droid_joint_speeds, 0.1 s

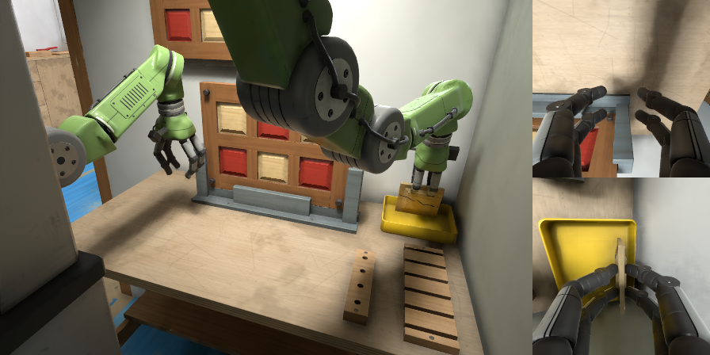R joints 27 26 21 52 160 96 124, 643 -440 98, 35 -1 -94, 94 0 35, 6, tips 19 -10 147, 18 11 147, -18 11 147, -18 -11 147. L joints -9 -19 48 88 122 144 41, 456 142 136, 12 0 -99, 1 100 1, 40, tips 18 28 147, 18 -28 147, -18 -28 147, -18 28 147. Torso joints 677. Base. Camera -221 -331 470, 86 31 -41, 34 -94 1

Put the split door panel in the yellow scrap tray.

[0.00, 0.01, -0.01, -0.01, 0.00, -0.01, 0.01, 0.93, 0.000, -0.012, -0.004, 0.000, 0.014, -0.003, 0.000, 0.014, -0.003, 0.000, -0.021, -0.005, 0.00, 0.00, 0.00, 0.00, 0.00, 0.00, 0.00, 0.69, 0.000, 0.000, 0.000, 0.000, 0.000, 0.000, 0.000, 0.000, 0.000, 0.000, 0.000, 0.000, 0.000, 0.000, 0.000, 0.00]
